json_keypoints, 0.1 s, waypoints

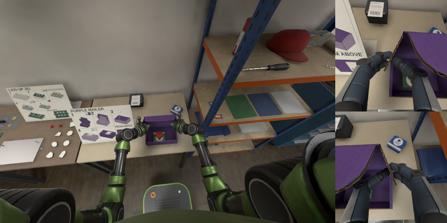R 555 -123 174, 70 0 -71, 2 -100 3, 0, tips 0 -9 144, 12 4 145, -12 9 146. L 559 119 174, 70 -2 -71, -5 -100 -2, 0, tips 0 7 143, 12 -5 145, -12 -13 146. Base. Head -6 56. Camera 103 -7 991, 56 -6 -83, -10 -99 0
{"right": {"points": [471.3, -123.1, 260.1, 555.0, -113.5, 174.0, 555.5, -133.5, 174.6], "thumb": [0.0, -9.5, 143.7], "index": [11.5, 3.8, 145.2], "middle": [-11.5, 9.4, 145.8]}, "left": {"points": [474.4, 121.2, 259.6, 558.1, 109.3, 173.9, 559.1, 129.3, 174.4], "thumb": [0.0, 7.1, 143.3], "index": [11.5, -5.4, 145.2], "middle": [-11.5, -12.6, 146.3]}, "base": [0.0, 0.0, 0.000], "head": [-0.104, 0.976]}

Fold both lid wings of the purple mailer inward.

{"right": {"points": [451.0, -108.7, 243.0, 547.1, -99.7, 171.0, 543.5, -118.8, 166.5], "thumb": [0.0, -3.1, 140.8], "index": [11.5, -4.3, 141.1], "middle": [-11.5, 0.4, 142.4]}, "left": {"points": [453.8, 107.2, 244.2, 549.3, 95.9, 171.7, 546.1, 115.1, 167.3], "thumb": [0.0, -1.2, 139.5], "index": [11.5, 1.3, 141.9], "middle": [-11.5, -1.3, 141.7]}, "base": [0.4, 0.4, 0.000]}
